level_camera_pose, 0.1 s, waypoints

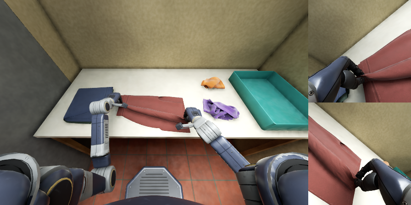R 195 559 320, 0 97 24, 1 -24 97, 0, tips 17 38 125, 21 53 126, 8 51 126, -13 47 121, -28 48 109. L -233 567 440, 1 97 24, -1 24 -97, 1, tips 14 -37 125, 22 -52 126, 5 -54 127, -12 -47 122, -28 -49 109. Base. Head 0 52. Camera 620, 0 79 62, 100 0 0
R549640330500597524501476597000t500500500i500500500m500500500r500500500l500500500 L442642360501597524499524403001t500500500i500500500m500500500r500500500l500500500 B500500500 E500500

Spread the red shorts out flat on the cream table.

R549633337t503541477i497475488m496488493r500501500l500501500 L442638365500597524499524403000t506458478i496525488m500514492l500499500 E497501
